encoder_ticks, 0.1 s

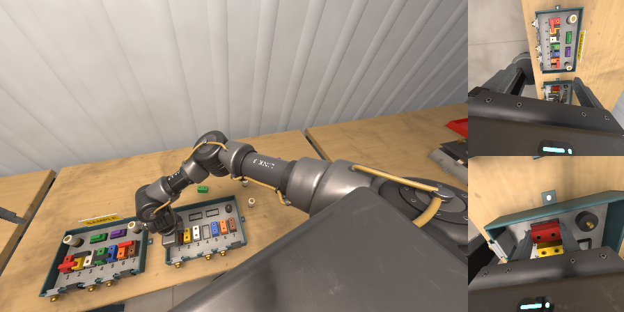R joints 71 -14 -116 75 -65 -12 105, 399 72 34, 0 0 -100, 97 -26 0, 49. L joints 132 52 -127 124 -74 19 -147, 430 371 373, 0 0 -100, 84 -54 0, 110. Torso joints 913. Base. Head -28 49. Camera 119 -37 757, 58 -31 -75, -48 -88 0
2860,1884,728,2896,1311,1911,3248,49,3550,2640,598,3454,1201,2264,377,110,913,0,0,2048,1724,2603

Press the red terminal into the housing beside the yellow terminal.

2842,1876,715,2857,1327,1915,3222,40,3546,2638,597,3444,1202,2265,369,110,913,0,0,2048,1724,2603
